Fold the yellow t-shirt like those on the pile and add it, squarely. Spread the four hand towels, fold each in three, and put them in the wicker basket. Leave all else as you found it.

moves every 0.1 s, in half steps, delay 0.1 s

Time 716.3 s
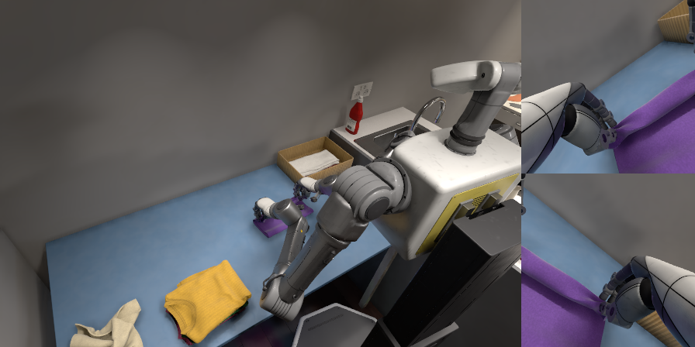C541 R562758503488598517442479579001t518547631i525564635m507565636r489558631e661680503 L520758472487598517558521421002t518454632i524437636m506436636r489442632e530711356

R515522479505498503500t501517492 L517522479505500503500t501482492
R512520486505498503500t501517492 L512520486505500503500t501482492
R507514493t501517493 L507516491t501482492
R503508495t501517493 Lt501482492
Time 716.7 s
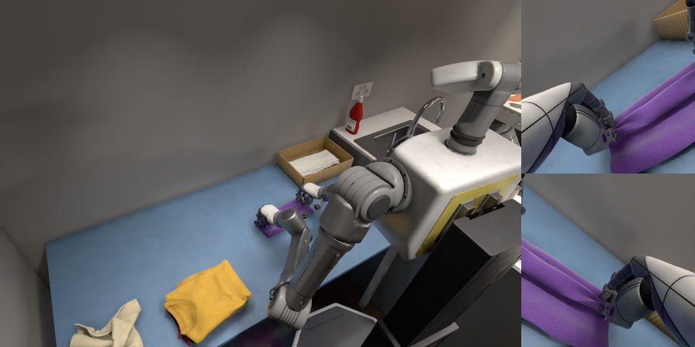C541 R565762500485597520442475578001t518547631i525564635m507565636r489558631e662683500 L523762467485597520558525422002t518454632i525437636m506436636r489442632e535712351

Rt501517493 Lt501482492
Rt501517492i497484494 Lt501482492
R502498500t501518492 Lt501482492
R500498502t501518492 L500498502t501482492
R495496509498500498500t501518492 L495496509498500498500t501482492
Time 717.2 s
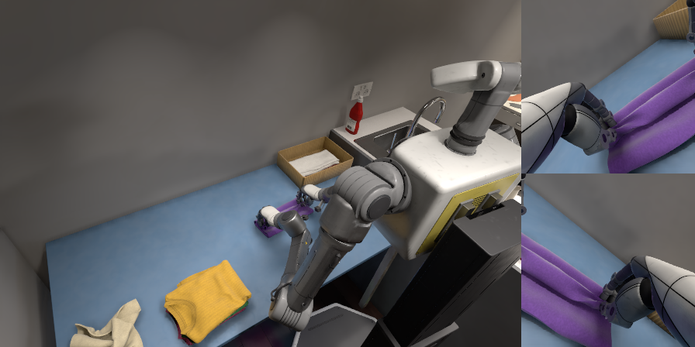C541 R565764499485597520442475578001t518547631i525564636m507565636r489558631e662684499 L523764467485597520557525422002t518454632i525436636m506436636r489442632e535712350

R492494513495500497500t501518492 L492494513495500497500t501482492
R492496511495500497500t501518492 L492494511493500497500t501482492
R495498507495500497500t501517493m499490496 L493496507493500497500t501483493i498515494m500509496
R499496504495500497500t500508497i499489496m499493497r500502501 L497496505495500497500t500491497i499510496m500507498r500498500
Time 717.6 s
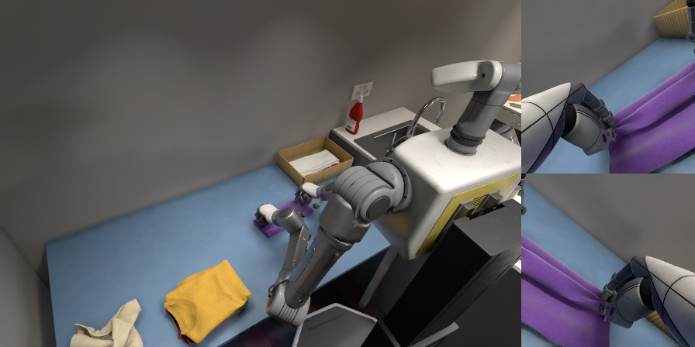C541 R564763501487598517442478578001t518547632i525564636m507565636r489558631e661683500 L522763469487598517558522422002t518454632i525437636m506436636r489442632e533712353

R502496502496500499500t499495501i500498499m500498499r500506501 L500498500497500496500t499504501i500502499m501501499r500493500
R502498500496502499500t498488502i500503499m500502499r500509500 L502498498497500496500t498511503i500497500m501497500r500491500
R502498500495502497500t498489503i500502500m500501499r500506500 L502496500496500499500i500498500m501498499r500494500
R500496500495500495500t498487502i500506500m500505499r500506500e489486508 L502496502493500497500t498512502i500494500m500495500r500494500
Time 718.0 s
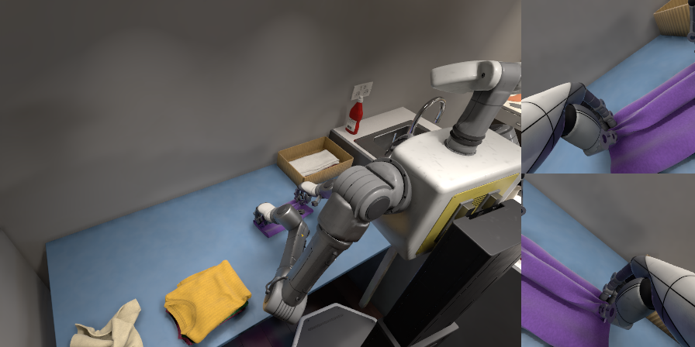C541 R563763502489598514442483579009t517539633i525564635m507565635r489564631e660682501 L521763470490598514559518421009t517461634i525436635m507435635r489435632e531712355

R500496500495500495500t499495501i500503501m500503500r500503500 L500496502493500495500t499504500i500498500m500499500r500499500
R500494502493500495500t499495500i500505500m500505500r500506500 L500494502493500495500t499504499i500496500m500496500r500496500
R500488502491500495500t500497499i500505500m500505500r500505500 L500488500491500495500t499504499i500495500m500495500r500495500
R500474502491500493500t500497500i500504500 L500476502491500493500
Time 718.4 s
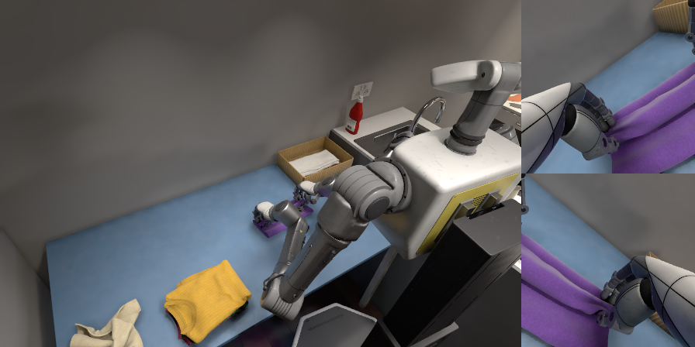C541 R563763502492599510441488580021t515531635i525569636m507569635r489569631e659680502 L521763470492599510559513420019t516467634i525432635m507432635r489432632e529711357

R500466502491500493500m500502500 L499466504491500493500
R499464504491500493500e489464522 L499462504489500494500e468490525
R497470505491500491500t500501500i500499500 L497468505489500492500t500499500m500501500
R495482507491500491500 L495482507491500491500m500501500
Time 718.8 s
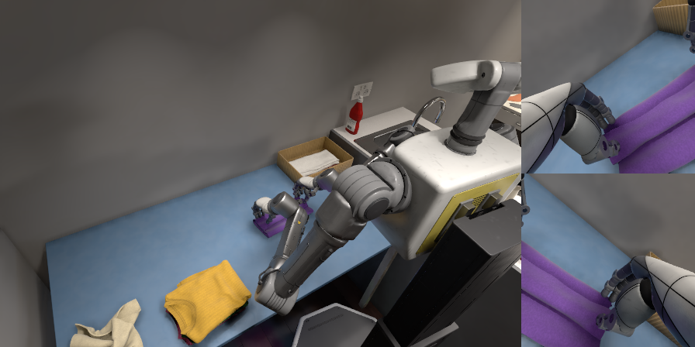C541 R563756503498600502441497580028t515528635i525573636m507573635r489573632e657672507 L521756471498600502559503420028t515472634i525428635m507427635r489427632e523709362

R495492507489500494500t501503500i500497500m500498501r500497500 L495494507491500493500t500498500i500502500m500503500r500503500
R495496509491500493500t500504499i500498499m500500501 L495496509491500495500t500496500m500501500
R494498511491500493500t501510498i499495499m500498500r500495500 L494498511491500493500t500501500i500501500r500501500
R492500513491500493500t500502500i500498500m500498500r500498500 L492498513491500493500t500498500i500503500m500503500r500503500
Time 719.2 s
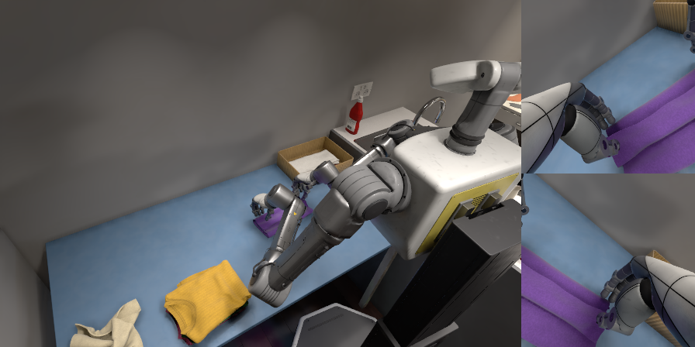C541 R562755504503600496441505580024t515531634i525570635m507572636r489571632e656670508 L520755472503600496559496420024t515470634i525429635m507429635r489429632e521709366

R490500516491500493500t500502501i500495501m500494500r500496500 L490500514491500493500t501495500i500505500m500505500r500506500
R488500516493498495500t500500501i500497501r500494500 L488500516491500495500t501491500
R490500516493500495500t501503500i500495500m500494500 L490500516491500495500t501497500i500505500m500505500r500506500
R492500513493500497500t501505500i500494500m500494500r500494500 L492500515493500495500t500497500i500505500m500505500r500506500
